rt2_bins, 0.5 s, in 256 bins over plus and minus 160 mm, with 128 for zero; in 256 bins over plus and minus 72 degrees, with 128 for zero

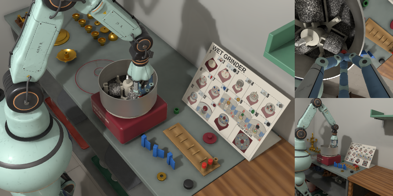R 390 -109 236, 0 -1 -100, -1 -100 1, 0, tips 0 -7 147, 6 4 147, -7 4 147. Base. Camera -258 -1009 1365, 41 55 -73, 80 -60 0

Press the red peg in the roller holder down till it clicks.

0 129 128 111 128 128 128 255 128 133 126 123 125 125 134 125 125 128 128 128
